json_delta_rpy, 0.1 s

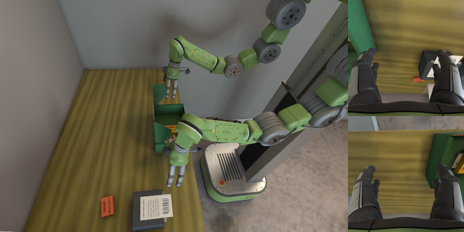R 541 -222 903, 14 0 -99, 0 100 0, 126, tips 18 -75 147, 18 74 147, -18 74 147, -18 -74 147. L 579 242 896, 19 1 -98, -3 100 0, 126, tips 19 74 147, 18 -74 147, -18 -74 147, -18 74 147. Base. Camera 643 528 1546, -13 -64 -76, -99 12 7

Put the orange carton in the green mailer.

{"base": {"forward": 4.0, "left": 0.0, "turn_left": 0.0}}
